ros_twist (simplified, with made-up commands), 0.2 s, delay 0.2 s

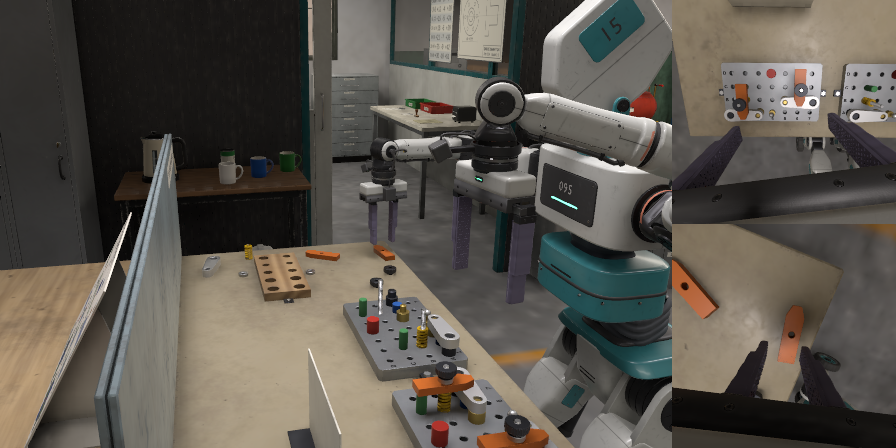R 418 -461 908, 0 1 -100, -98 -21 0, 48. L 499 360 1127, 0 0 -100, 17 -99 0, 128. Base. Camera 890 1137 1476, -20 -93 -30, -98 21 0

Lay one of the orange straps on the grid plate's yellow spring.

right_twist: {linear: {x: -0.001, y: -0.004, z: -0.002}, angular: {x: 0.00, y: 0.00, z: -0.02}}
right_gripper: {position: 0.048}
left_twist: {linear: {x: 0.000, y: 0.000, z: 0.000}, angular: {x: 0.00, y: 0.00, z: 0.00}}
left_gripper: {position: 0.128}
cmd_vel: {linear: {x: 0.000, y: 0.000}, angular: {z: 0.00}}
